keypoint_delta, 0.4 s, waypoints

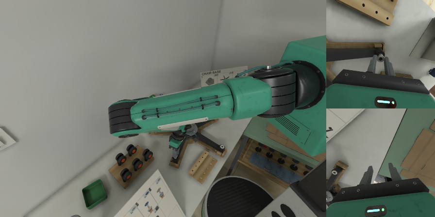R 597 684 834, 0 100 0, 99 -1 -17, 47. L 33 759 487, -12 97 -21, -49 -24 -84, 22. Base. Camera 852, -3 65 76, 100 5 0

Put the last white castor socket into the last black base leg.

R501500500499500501499500501 L499500497516509529495496492 B500500500
